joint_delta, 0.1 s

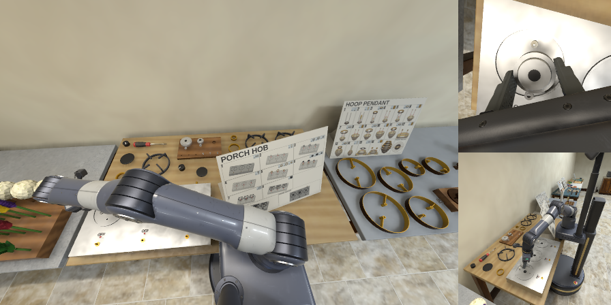R joints -75 71 32 -9 69 48, 270 657 136, 18 9 -98, 49 -87 0, 54. Torso joints 581. Base. Camera 13 150 778, 59 -5 -81, -9 -100 0

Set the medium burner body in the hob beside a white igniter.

R490534471500494511490 B500500500
